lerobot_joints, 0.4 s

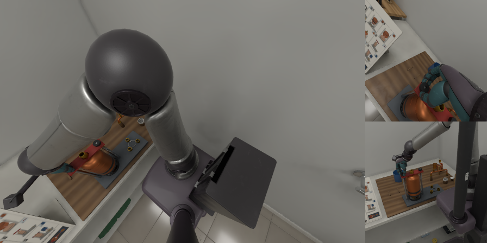R joints -31 9 13 117 -39 25 56, 404 287 1027, -2 0 -100, 94 34 -2, 21, tips 15 29 124, 24 66 125, 5 65 125, -10 42 56, -22 42 51. Torso joints 678. Base. Camera -19 100 1548, 30 -42 -86, -81 -58 0
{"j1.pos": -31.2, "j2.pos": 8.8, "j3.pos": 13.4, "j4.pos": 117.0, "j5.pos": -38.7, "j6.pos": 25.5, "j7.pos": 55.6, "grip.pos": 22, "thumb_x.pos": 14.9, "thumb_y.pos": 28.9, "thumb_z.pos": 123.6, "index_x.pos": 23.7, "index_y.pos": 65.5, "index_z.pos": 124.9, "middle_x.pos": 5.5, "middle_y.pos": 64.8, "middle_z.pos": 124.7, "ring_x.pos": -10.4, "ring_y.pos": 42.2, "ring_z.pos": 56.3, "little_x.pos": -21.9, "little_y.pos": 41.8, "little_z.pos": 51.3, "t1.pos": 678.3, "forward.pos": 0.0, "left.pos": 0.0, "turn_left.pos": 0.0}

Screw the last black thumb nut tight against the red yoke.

{"j1.pos": -47.6, "j2.pos": 18.9, "j3.pos": 7.8, "j4.pos": 103.8, "j5.pos": -45.2, "j6.pos": 62.9, "j7.pos": 108.9, "grip.pos": 7, "thumb_x.pos": 18.5, "thumb_y.pos": 54.0, "thumb_z.pos": 114.5, "index_x.pos": 21.7, "index_y.pos": 52.5, "index_z.pos": 120.8, "middle_x.pos": 5.5, "middle_y.pos": 52.9, "middle_z.pos": 120.1, "ring_x.pos": -10.1, "ring_y.pos": 42.1, "ring_z.pos": 56.4, "little_x.pos": -21.5, "little_y.pos": 41.8, "little_z.pos": 51.3, "t1.pos": 678.3, "forward.pos": 0.0, "left.pos": 0.0, "turn_left.pos": 0.0}
